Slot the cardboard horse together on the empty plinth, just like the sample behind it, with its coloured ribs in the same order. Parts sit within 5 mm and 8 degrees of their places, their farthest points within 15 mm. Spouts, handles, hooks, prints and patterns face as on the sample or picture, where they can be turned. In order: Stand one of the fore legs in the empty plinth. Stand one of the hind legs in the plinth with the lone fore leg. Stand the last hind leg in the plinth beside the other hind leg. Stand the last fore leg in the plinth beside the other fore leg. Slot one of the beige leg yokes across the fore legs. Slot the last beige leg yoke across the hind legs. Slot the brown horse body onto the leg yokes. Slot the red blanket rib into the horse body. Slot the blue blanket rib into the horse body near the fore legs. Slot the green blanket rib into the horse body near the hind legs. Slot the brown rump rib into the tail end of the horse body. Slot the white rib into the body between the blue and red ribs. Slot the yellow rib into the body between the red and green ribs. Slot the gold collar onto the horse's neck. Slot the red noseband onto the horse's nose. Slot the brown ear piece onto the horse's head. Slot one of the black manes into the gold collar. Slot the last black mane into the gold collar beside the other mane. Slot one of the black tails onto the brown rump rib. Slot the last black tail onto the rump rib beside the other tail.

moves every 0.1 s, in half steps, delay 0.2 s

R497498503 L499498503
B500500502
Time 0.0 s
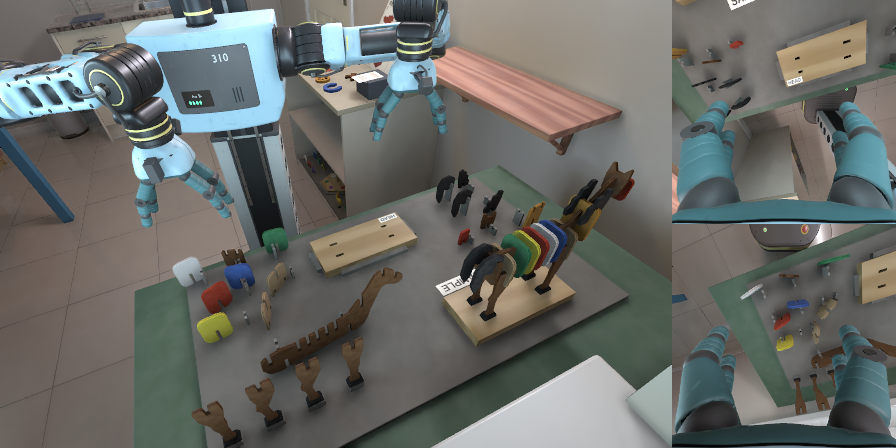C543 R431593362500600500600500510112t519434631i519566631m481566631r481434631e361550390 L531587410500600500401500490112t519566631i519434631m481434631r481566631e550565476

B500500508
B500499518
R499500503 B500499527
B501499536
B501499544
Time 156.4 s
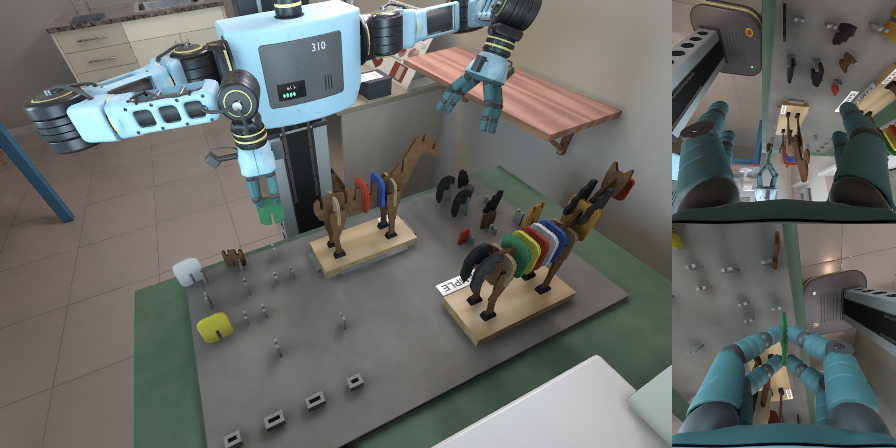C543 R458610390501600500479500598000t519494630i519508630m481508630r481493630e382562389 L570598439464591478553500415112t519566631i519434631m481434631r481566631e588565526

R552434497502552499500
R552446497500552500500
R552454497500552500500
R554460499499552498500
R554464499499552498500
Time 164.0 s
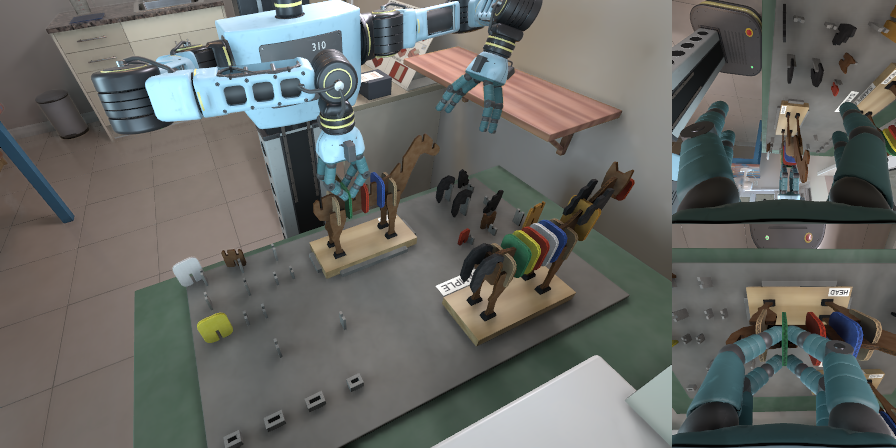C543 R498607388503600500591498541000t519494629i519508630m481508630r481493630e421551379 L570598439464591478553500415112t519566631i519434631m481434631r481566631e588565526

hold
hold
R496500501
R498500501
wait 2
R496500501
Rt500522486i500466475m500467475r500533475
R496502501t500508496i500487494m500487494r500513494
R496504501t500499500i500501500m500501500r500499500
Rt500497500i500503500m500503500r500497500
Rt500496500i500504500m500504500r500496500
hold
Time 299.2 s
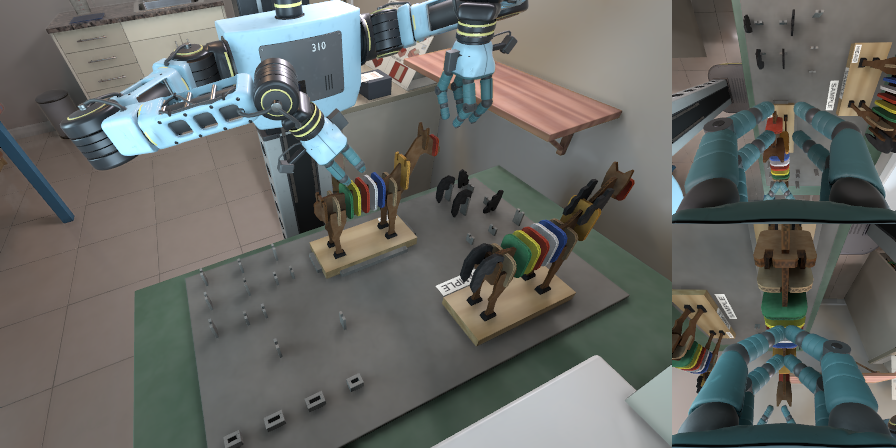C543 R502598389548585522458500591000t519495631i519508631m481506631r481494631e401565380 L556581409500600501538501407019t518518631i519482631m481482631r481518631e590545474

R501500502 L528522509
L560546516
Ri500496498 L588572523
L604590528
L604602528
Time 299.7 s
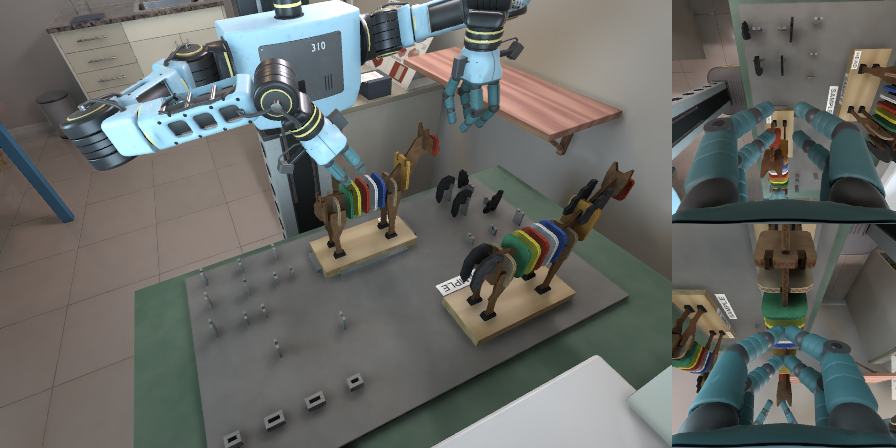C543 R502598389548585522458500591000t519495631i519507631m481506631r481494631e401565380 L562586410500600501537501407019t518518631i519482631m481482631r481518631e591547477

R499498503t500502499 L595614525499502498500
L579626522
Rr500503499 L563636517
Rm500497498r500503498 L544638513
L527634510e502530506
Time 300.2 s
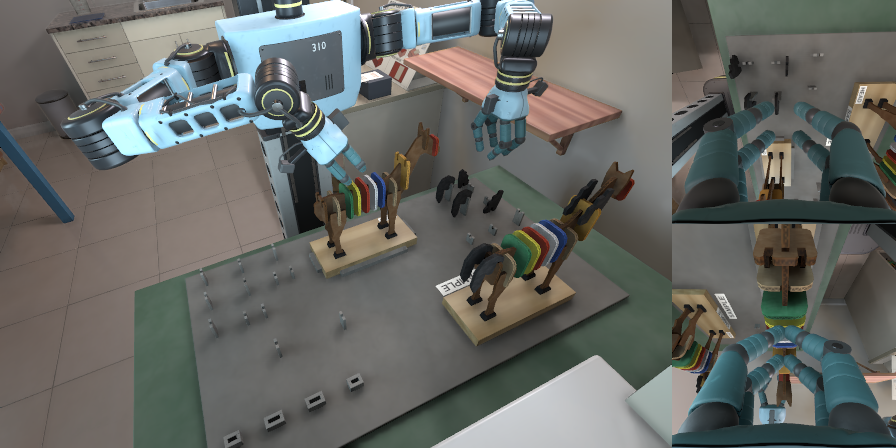C543 R502598389548585522458500591000t519495631i519508631m481506630r481494631e401565380 L581607415499600501537501407019t518518631i519482631m481482631r481518631e595557488

L513614506e501520502
Ri500496498 L503590503
L501560502497500499500
hold
Rm500497499
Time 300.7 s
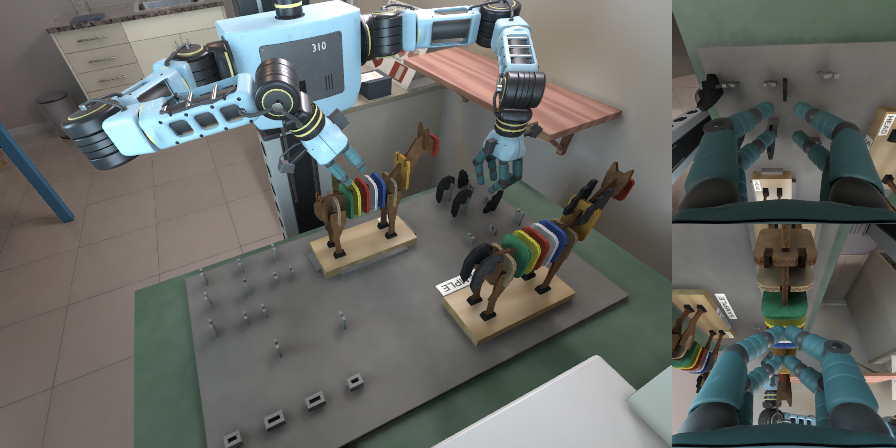C543 R502598389548585522458500591000t519495631i519508631m481506630r481493630e401566380 L585630416500600501537501407019t518518631i519482631m481482631r481518631e596563491

hold
hold
hold
hold
Ri500497498
L496498501
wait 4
R498504501m500496499
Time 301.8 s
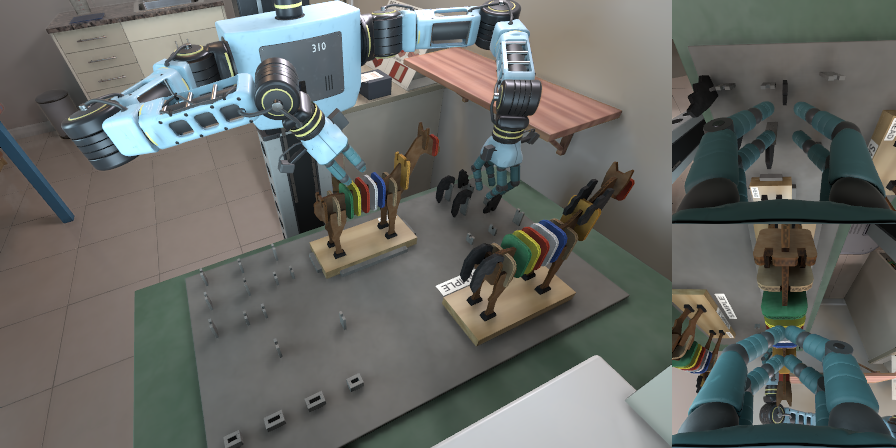C543 R502598389548585522458500591000t519495631i519508630m481507630r481493630e401566380 L585633416500600500537500407019t518518631i519482631m481482631r481518631e596564490

R497508499
R497512499
R496512499500502500500
R496512501
R497510503
R497510503t500507496i500488495m500489495r500512495
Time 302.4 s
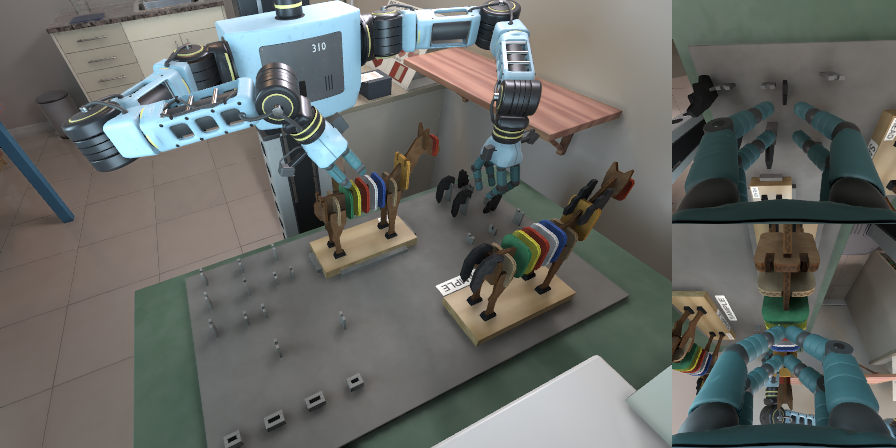C543 R502599389548585522458500591000t519495631i519508630m481506630r481493630e401566380 L585633416500600500537500407019t518518631i519482631m481482631r481518631e596564490

R497512505t500519488i500471481m500472481r500528482
R497512503t500528478i500459465m500460465r500540465
Rt500529478i500459463m500460463r500540463
Rt500528479i500459465r500540464
hold
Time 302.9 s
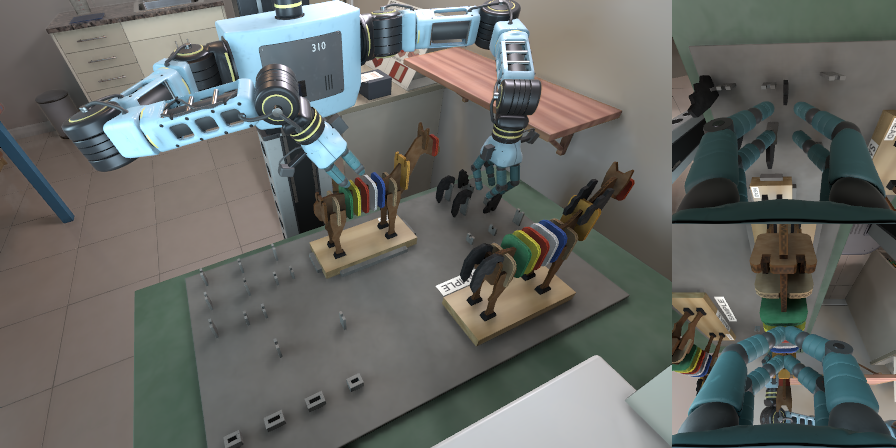C543 R502600389548585522459500591000t518497629i519506629m481504630r481495629e400567380 L585633416500600500537500407019t518518631i519482631m481482631r481518631e596564490

hold
Rt500529480i500459465 L497508497
L497520497500498500500
L497532497
Rt500529479 L497538499
L497536499
L499528498
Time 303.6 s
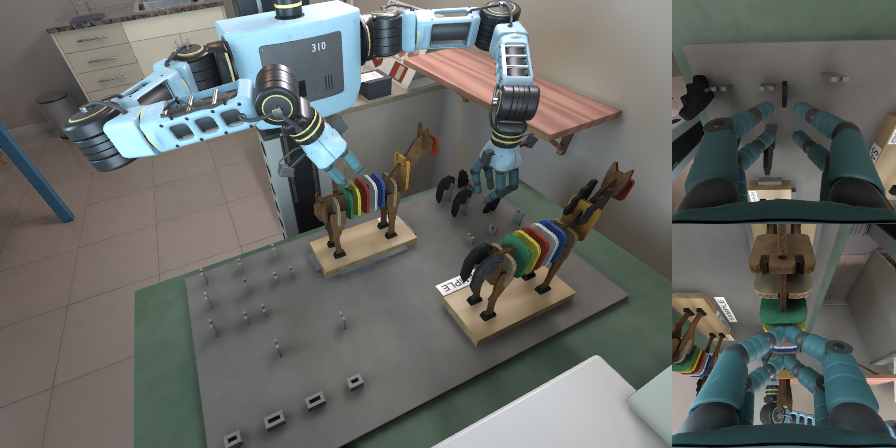C543 R502600389548585522459500591000t518497629i519506629m481504630r481495629e400567380 L585636416500600501537501407019t518518631i519482631m481482631r481518631e596565489

L500518500
hold
L498502501
Lt500494500i500505500m500505500r500495500
hold
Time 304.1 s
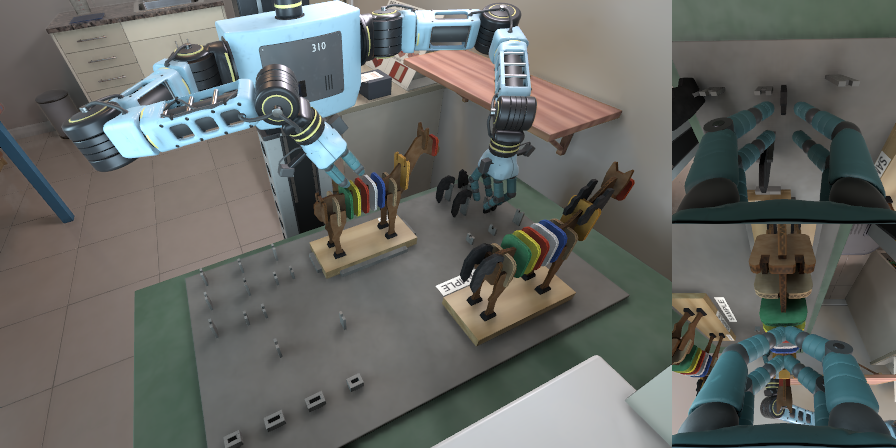C543 R502600389548585522459500591000t518497629i519506629m481504630r481495629e400567380 L585641416500600500538500407019t518518631i519482631m481482631r481518631e596566488

hold
Lt500494500i500505500m500505500r500495500
Lt500494500i500505500m500505500r500495500
Lt500494500i500505500r500495500
Lt500495500i500505500m500505500r500495500
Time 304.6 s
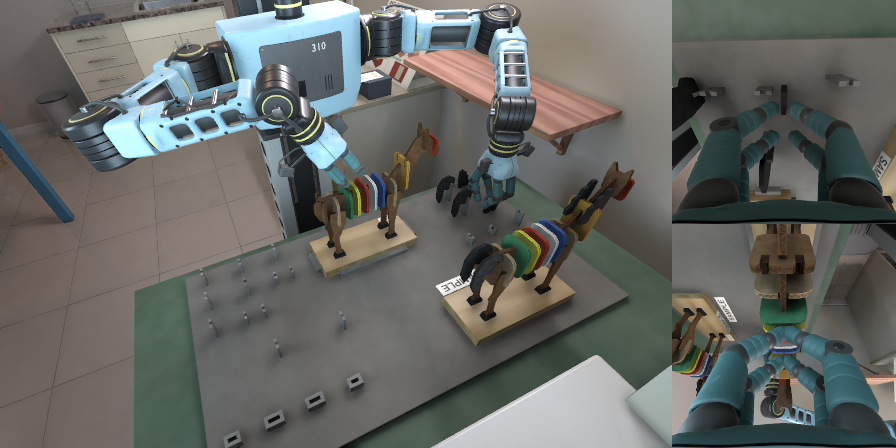C543 R502600389548585522459500591000t518497629i519506629m481504630r481495629e400567380 L585641416500600500538500407006t518510631i519488631m481488631r481512631e596566488

Lt500500499i500500499m500505500r500495500
Li500500499r500495500
Lt500491496i500512495m500508496r500491496
Lt500479489i500530483m500525483r500474483
Lt500469480i500542468m500538467r500462467
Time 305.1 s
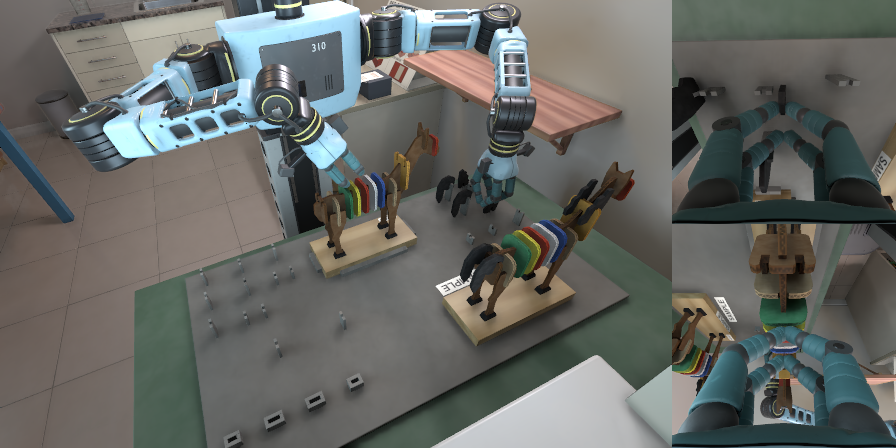C543 R502600389548585522459500591000t518497629i519506629m481504630r481495629e400567380 L585641416500600500538500407004t518508631i519488631m481493631r481507632e596566488

Lt500468477i500545462m500540463r500460463
Lt500469478m500539464
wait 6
L498482501
L498464501
L497436499
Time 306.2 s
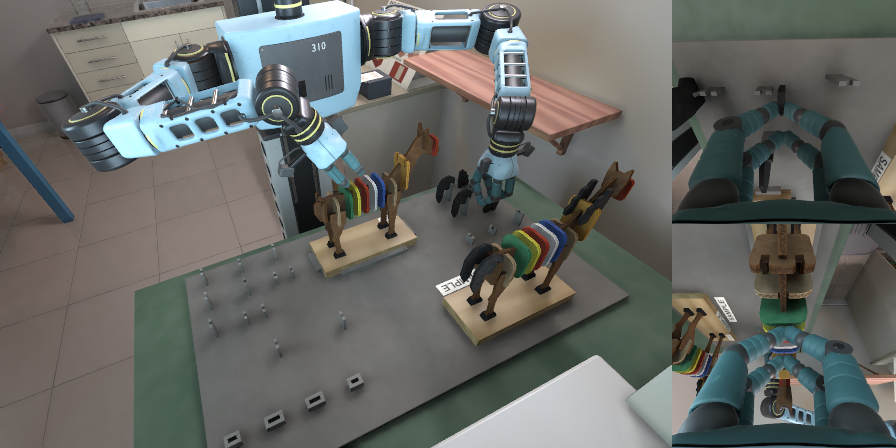C543 R502600389548585522459500591000t518497629i519506629m481504630r481495629e400567380 L585641416500600500538500407000t518505630i519490631m481495630r481504630e596566488

L497416497
L493398492
L489388487
L481384475502500499500
L472386461
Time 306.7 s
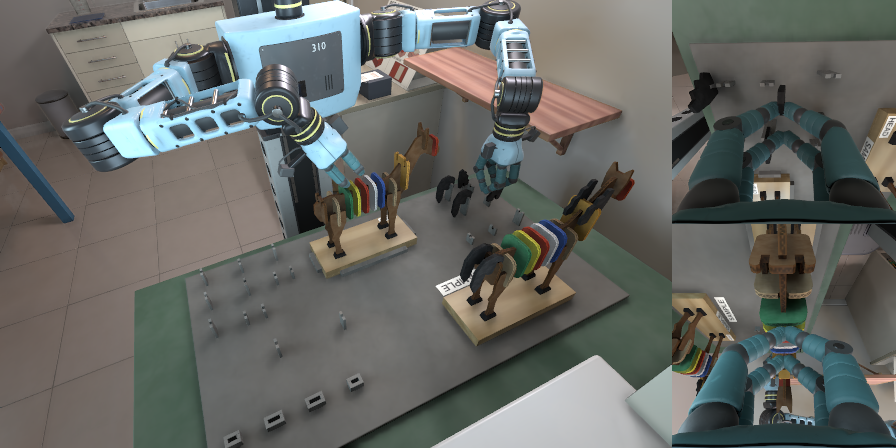C543 R502600389548585522459500591000t518497629i519506629m481504630r481495629e400567380 L585629415500600500538500407000t518505630i519490631m481495630r481504630e596564490

L457394441502498499500e486458427
L444404422e478456408
L426414413503496501500e468452399
L414420413503496501500
L402420421503496501500
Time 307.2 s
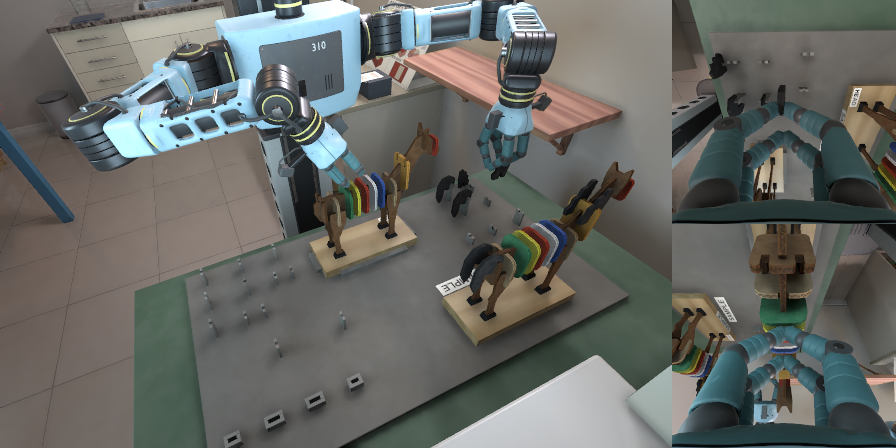C543 R502600389548585522459500591000t518497629i519506629m481504630r481495629e400566380 L580608407500600501538501408000t518505630i519490631m481495630r481504630e594557481

L394420434503496501500
L384420450
L378420465503496501500
L376420483t500471479i500545461
L375422498503496501500
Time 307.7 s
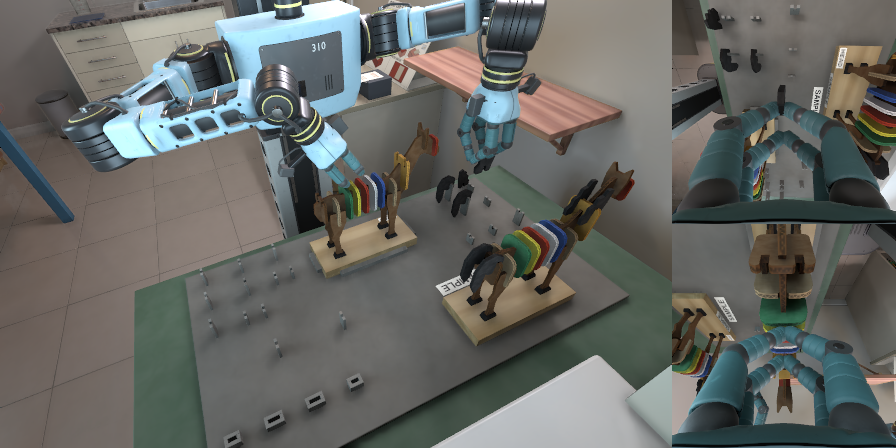C543 R502600389548585522459500591000t518497629i519506629m481504630r481495629e400567380 L562592392500600503541503409000t518505630i519490631m481495630r481504630e586548462

L374430515
L376442527503496501500
L391478532
L412512532
L442540522
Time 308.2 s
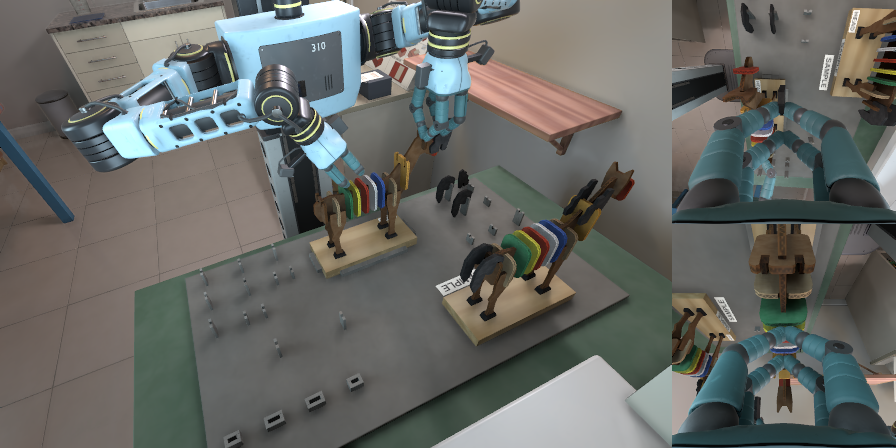C543 R502600389548585522459500591000t518497629i519506629m481504630r481495629e400567380 L537578391500600504543504410000t518505630i519490631m481495630r481504630e576541452

L468546513
L487534506
hold
hold
hold
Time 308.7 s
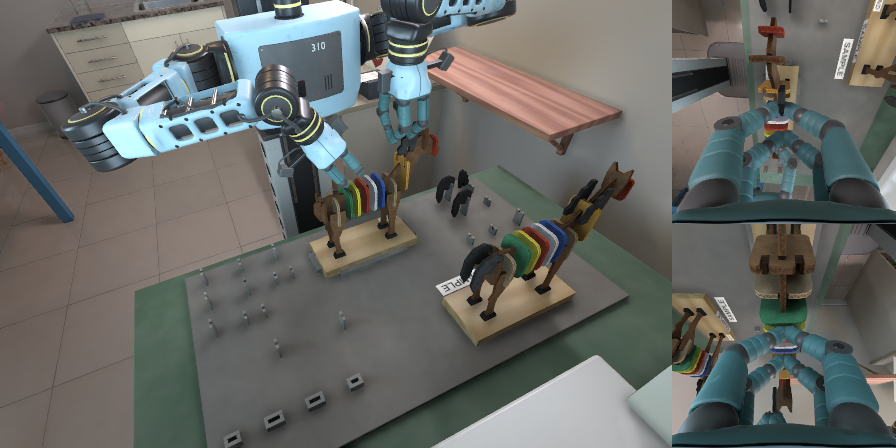C543 R502600389548585522459500591000t518497629i519506629m481504630r481495629e400567380 L526583395499600505544505410000t518505630i519490631m481495630r481504630e574541450

L500502500
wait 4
L500502500
hold
hold
L501502502
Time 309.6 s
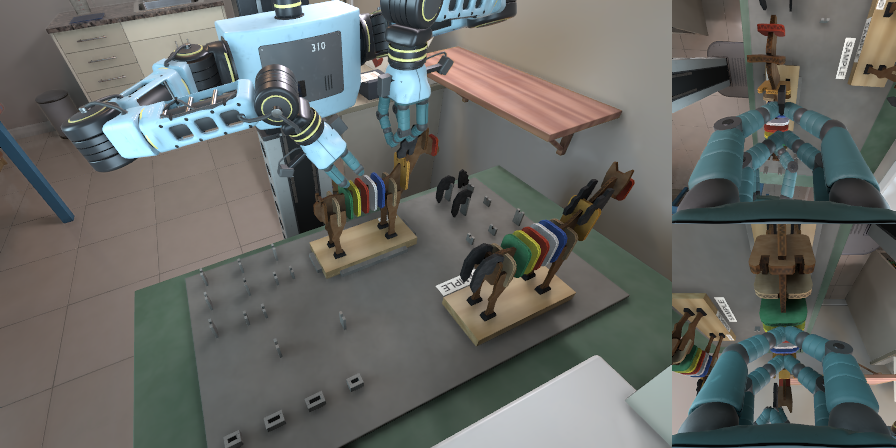C543 R502600389548585522459500591000t518497629i519506629m481504630r481495629e400567380 L526584395499600505544505410000t518505630i519490631m481495630r481504630e574542450

L499506503
L497510503499500498500
L497514503
L499516503
L501516502
L501514502e503500501
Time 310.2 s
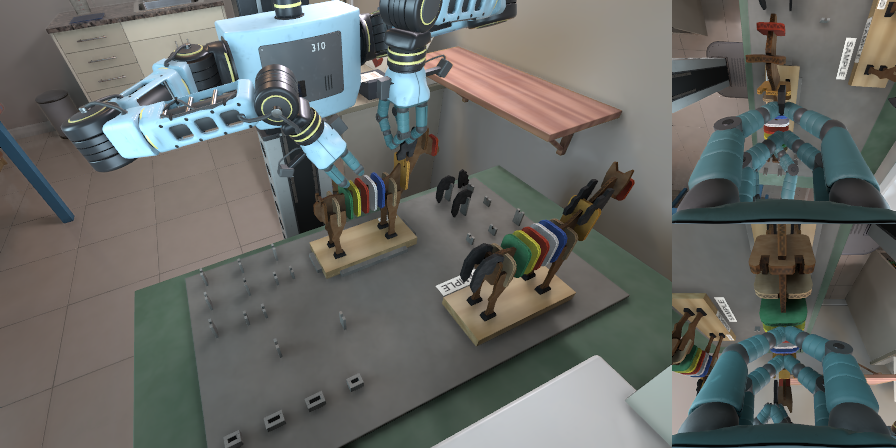C543 R502600389548585522459500591000t518497629i519506629m481504630r481495629e400567380 L525585395500600505544505410000t518505630i519490631m481495630r481504630e575542450

L500514500
L498514501
L498518501
L500518500
L500520500
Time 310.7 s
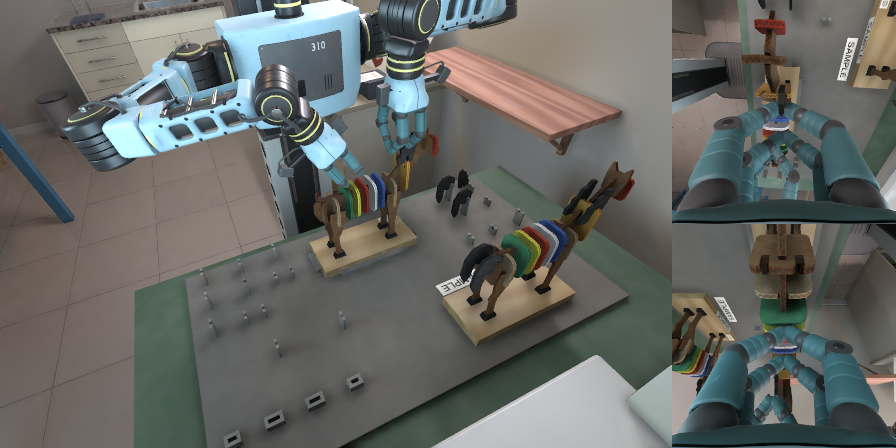C543 R502600389548585522459500591000t518497629i519506629m481504630r481495629e400566380 L525588395500600505544504410000t518505630i519490631m481495630r481504630e575542450

L500520500
L501520502
L501518502
L500520500
L500522500t501471481i500545460
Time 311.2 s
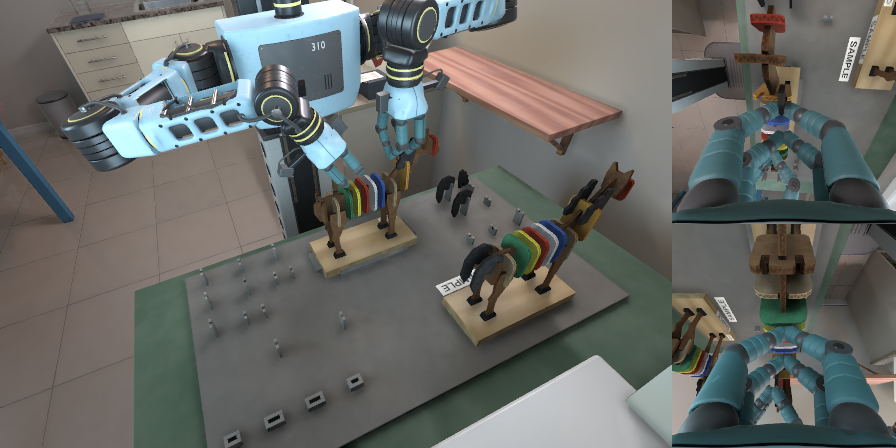C543 R502600389548585522459500591000t518497629i519506629m481504630r481495629e400566380 L525591395500600505544504410000t518505630i519490631m481495630r481504630e575543450

L500522500
L501518502499502503500
L501518502
L501516502
L498510501
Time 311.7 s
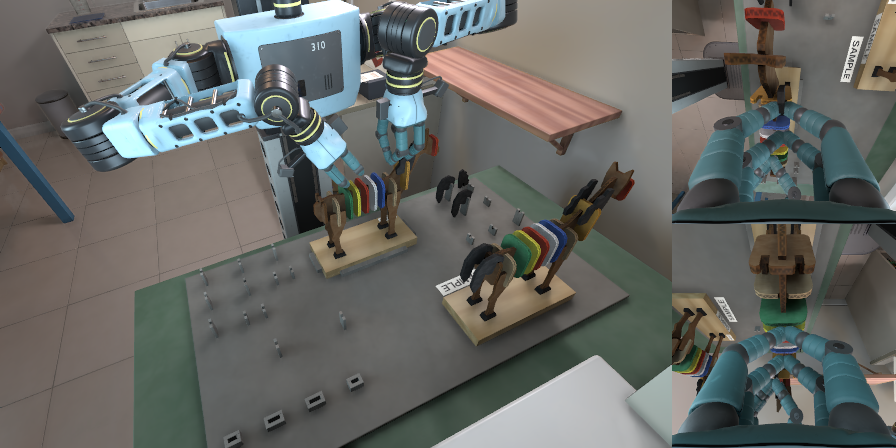C543 R502600389548585522459500591000t518497629i519506629m481504630r481495629e400566380 L525594395500600505544504410000t519505630i519490631m481495630r481504630e576545450

L500506500
L500502500
L500500500500500500500
hold
hold
hold
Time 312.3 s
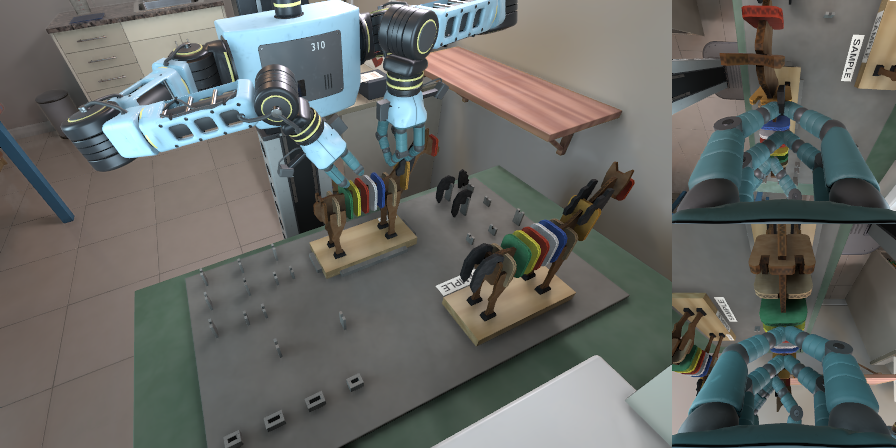C543 R502600389548585522459500591000t518497629i519506629m481504630r481495629e400566380 L525594395500600505543504410000t519505630i519490631m481495630r481504630e576545450

Lt500481489i500532479m500527481r500473481
Lt500497499i500506498m500505498r500495498
Lt500502500i500498500m500498500r500502500
Lt500504500i500496500m500496500r500504500
Lt500508500i500493500m500493500r500507500
Lt500509499i500493499r500507500
Lt500506500i500496500m500494501r500506500
Li500501500
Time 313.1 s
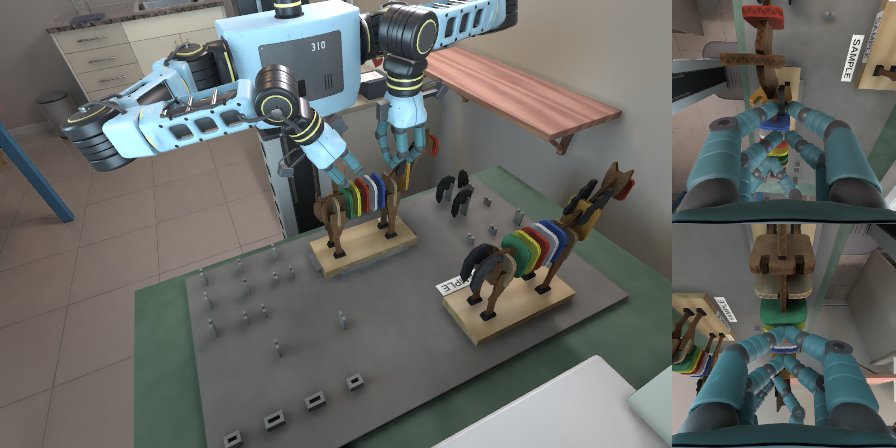C543 R502600389548585522459500591000t518497629i519506629m481504630r481495629e400566380 L525594395500600505543504410010t519511631i519485631m481490630r481510631e576545450

Lr500502500
hold
hold
hold
L501484502t500502500i500497500m500496500r500504500
L501464502
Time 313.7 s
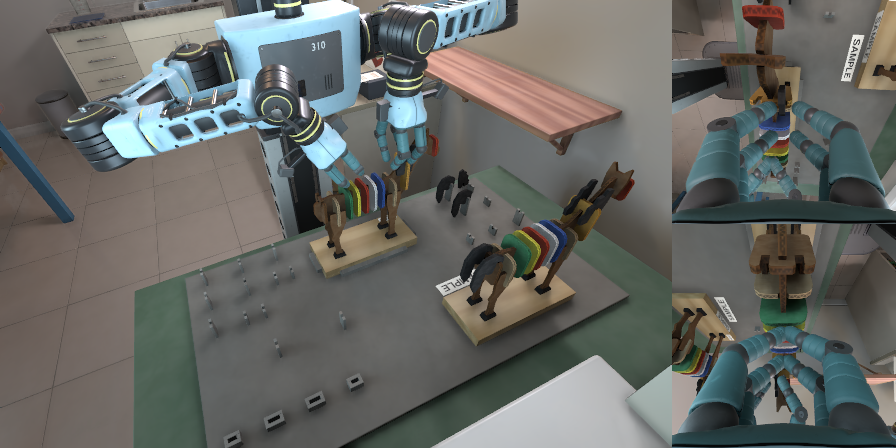C543 R502600389548585522459500591000t518497629i519506629m481504630r481495629e400566380 L525594395500600505543504410015t519516631i519485631m481485631r481514631e576545450

L503432501500502500500m500497500
L506406500500506500500
L520398497500516500500
L538404494500528500500
L554432490500538500500e498468518
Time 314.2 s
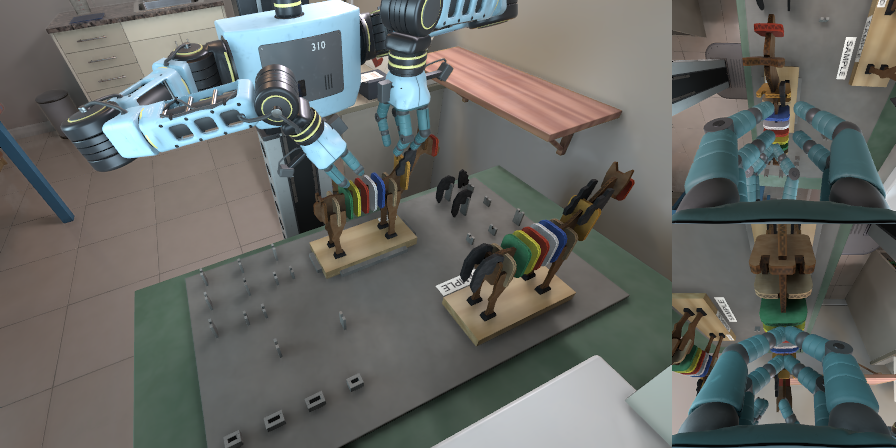C543 R502600389548585522459500591000t518497629i519506629m481504630r481495629e400566380 L526584395500600504541504409019t519517631i519482631m481482631r481518631e575542450

L566460488500546500500e505476521
L571488487499550498500
L574508488499552498500
L574522488497552499500
L570532489498552501500
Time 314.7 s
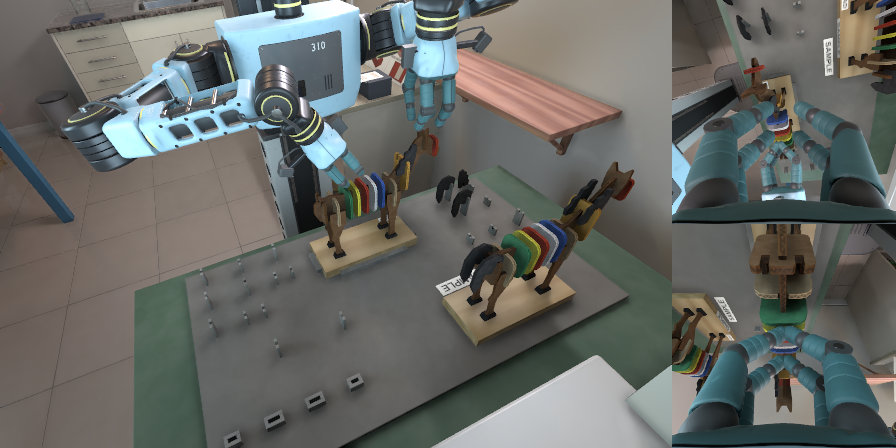C543 R502600389548585522459500591000t518497629i519506629m481504630r481495629e400567380 L537574393500600504516504401020t519518631i519482631m481482631r481518631e575537454

L569538492498550501500
L566540495499550498500
L563540498499550498500
L559540501499552498500
L556540504500552500500
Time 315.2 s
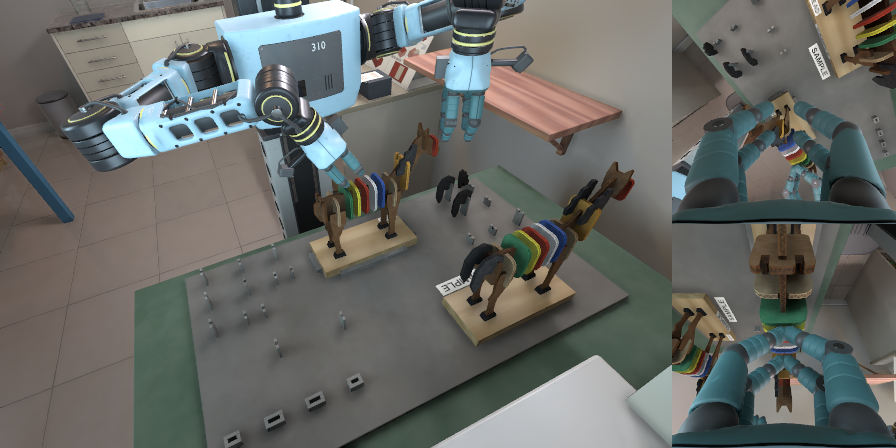C543 R502600389548585522459500591000t518497629i519506629m481504630r481495629e400567380 L551580391501600503481503402020t519518631i519482631m481482631r481518631e580542457

L555540507498552501500
L552540510498552501500
L549540513498552501500
L546540516499552498500
L544540519500552500500
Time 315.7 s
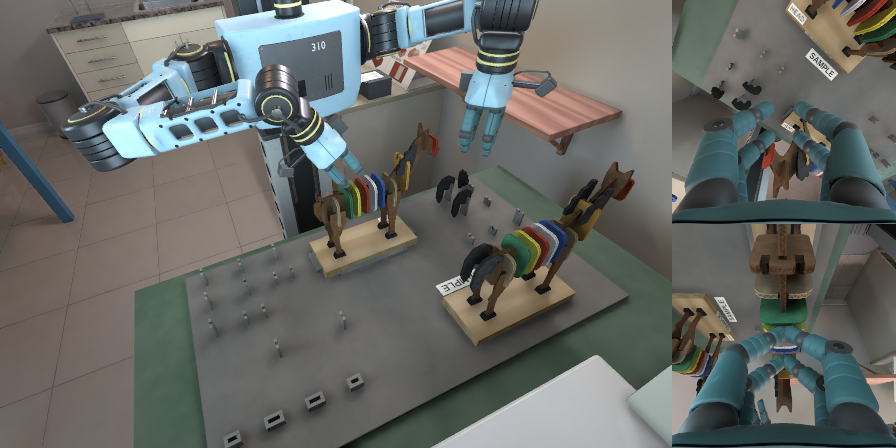C543 R502600389548585522459500591000t518497629i519506629m481504630r481495629e400567380 L562588392502600502449503414020t519518631i519482631m481482631r481518631e585547461

L541540522499552498500
L540540525500552500500
L539540527500552500500
L537540530500552500500
L534540531500552500500
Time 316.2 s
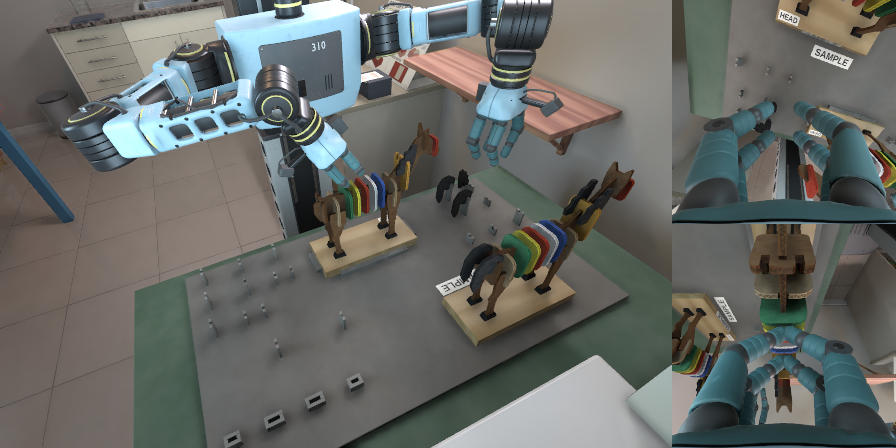C543 R502600389548585522459500591000t518497629i519506629m481504630r481495629e400567380 L571596396503600501422502437020t519518631i519482631m481482631r481518631e589552468

L530538534500552500500e515514539
L527540537500552500500
L526538540500552500500
L523540543501552502500
L521540544501552502500
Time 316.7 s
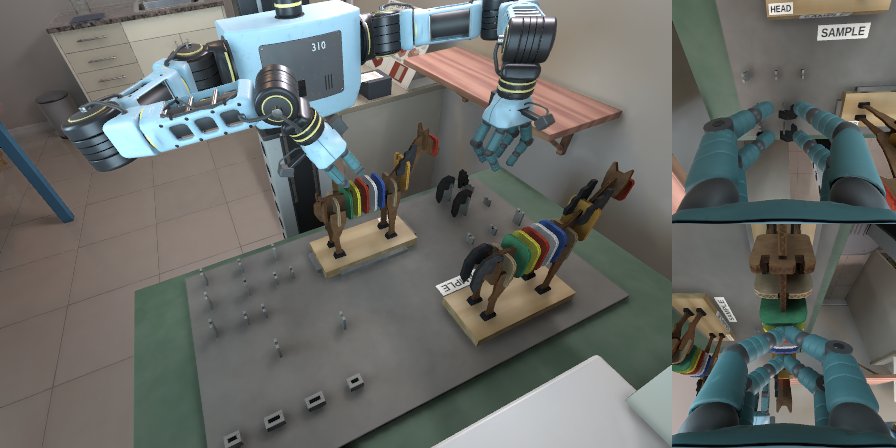C543 R502600389548585522459500591000t518497629i519506629m481504630r481495629e400567380 L577604402502600500405502468020t519518631i519482631m481482631r481518631e593556476

L518540547501552502500
L517540549500550500500
L513538552500550500500
L510538556500550500500
L509538558502552499500
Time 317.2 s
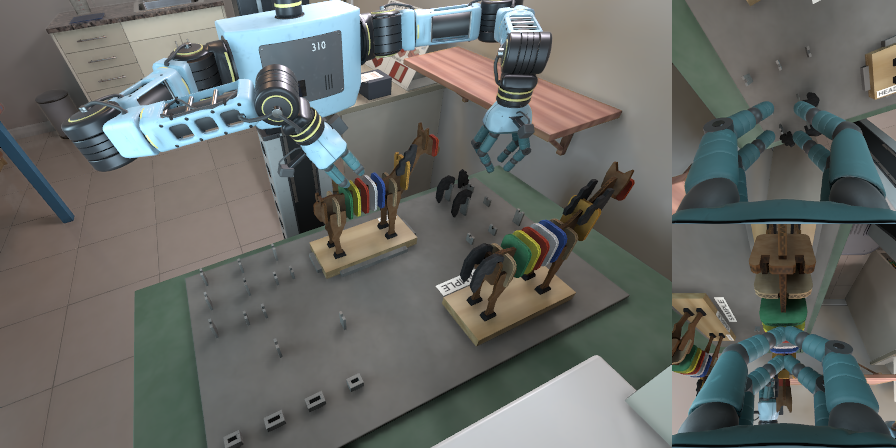C543 R502600389548585522459500591000t518497629i519506629m481504630r481495629e400567380 L581612411501600499400501503020t519518631i519482631m481482631r481518631e595560486

L507540559502552499500
L506540561503552501500
L504540562503552501500
L503538565501552502500
L501538565501550502500
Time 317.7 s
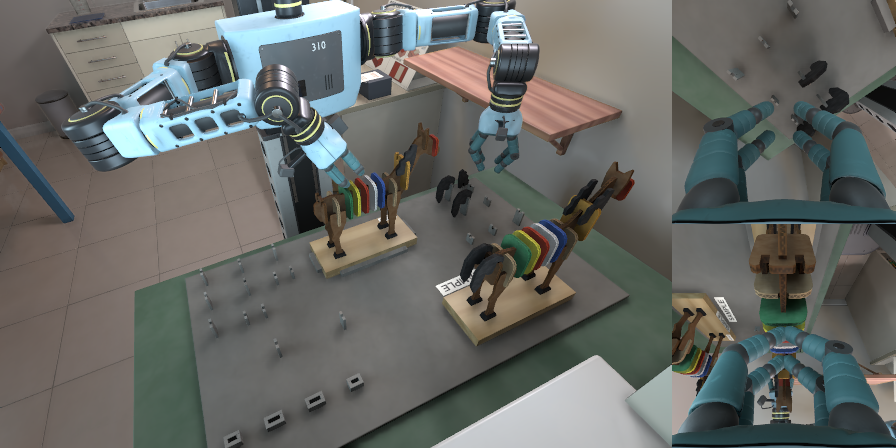C543 R502600389548585522459500591000t518497629i519506629m481504630r481495629e400567380 L583619423501600499407501537020t519518631i519482631m481482631r481518631e596563497

L500538568500550500500
L498540568502550499500
L496540571502552499500
L496538571502550499500
L496534565503546501500
